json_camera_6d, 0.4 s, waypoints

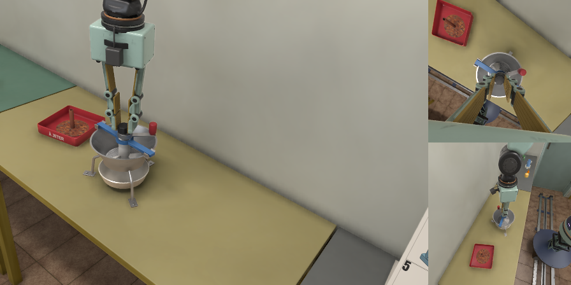R -221 -53 979, -12 82 56, 98 20 -9, 27. Camera 714, 12 -82 -55
{"arm": {"position": [-0.221, -0.053, 0.979], "rotation": [0.182, -0.533, 0.826, 0.976, 0.198, -0.088], "gripper": 0.027}}

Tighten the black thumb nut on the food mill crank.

{"arm": {"position": [-0.221, -0.053, 0.980], "rotation": [0.176, -0.534, 0.827, 0.977, 0.197, -0.081], "gripper": 0.041}}
